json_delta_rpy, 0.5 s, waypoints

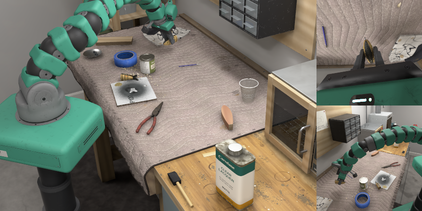R 797 -166 74, 35 -17 -92, 41 91 -1, 25. Camera -1071 -898 980, 78 34 -53, 36 -93 -7

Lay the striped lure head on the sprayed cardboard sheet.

{"arm": {"position": {"x": -67.9, "y": 8.0, "z": 53.7}, "rotation": {"roll": 1.0, "pitch": 2.5, "yaw": 14.8}, "grip": 0.16}}
